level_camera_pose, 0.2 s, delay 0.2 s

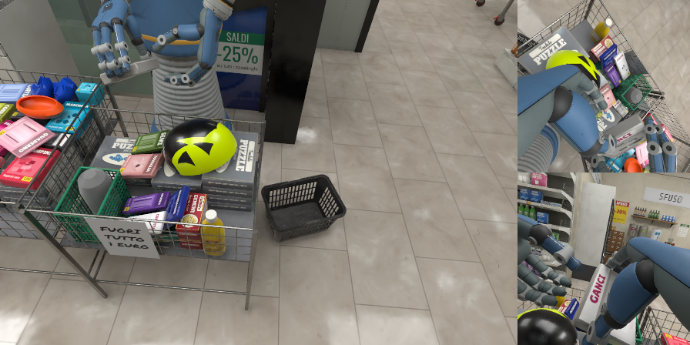R -361 565 903, 36 80 -48, -13 -46 -88, 154, tips 26 -21 195, 37 169 198, 7 164 200, -22 164 194. L -262 543 895, -92 40 -3, -37 -81 45, 68, tips 27 -28 198, 37 -122 199, 7 -122 199, -22 -123 194. Camera 1644, 5 77 64, 100 -6 0
R410641476536580452487454412154t500500500i500500500m500500500r500500500 L435636474408540497463419545068t500500500i500500500m500500500r500500500

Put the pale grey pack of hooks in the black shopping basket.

R410641476536580452487454412147t499528507i500484505m500492501r500495501 L433635473407538495464417543069
